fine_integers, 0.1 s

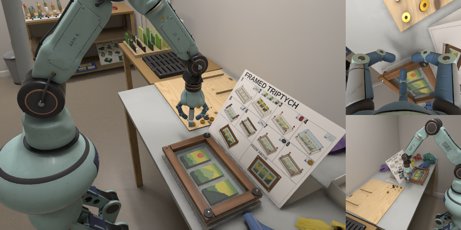R 447 -54 893, -1 0 -100, 48 -88 0, 38, tips 0 -27 132, 23 14 132, -23 13 133. Base. Camera 63 -712 1478, 34 73 -59, 91 -42 -1
44667,-5448,89341,30442,7699,-117,3777,0,-2700,13209,2319,1355,13217,-2339,1309,13257,0,0,0

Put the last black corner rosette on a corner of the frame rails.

48842,-2317,88387,30464,7825,-26,3784,0,-2716,13212,2277,1325,13208,-2271,1332,13242,12,-3,0
